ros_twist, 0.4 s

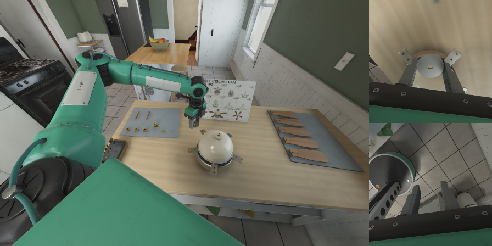R 241 -563 301, 0 0 -100, -2 -100 0, 38. L 544 222 219, 0 0 -100, 98 -18 0, 46. Base. Head 30 45. Camera 124 39 679, 61 35 -71, 50 -87 0

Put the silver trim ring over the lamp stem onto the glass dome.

right_twist: {linear: {x: 0.000, y: -0.002, z: -0.001}, angular: {x: 0.00, y: 0.00, z: 0.00}}
right_gripper: {position: 0.038}
left_twist: {linear: {x: -0.007, y: -0.237, z: 0.087}, angular: {x: 0.00, y: 0.00, z: 0.00}}
left_gripper: {position: 0.037}
cmd_vel: {linear: {x: 0.000, y: 0.000}, angular: {z: 0.000}}
head: {pan: 0.00, tilt: 0.00}
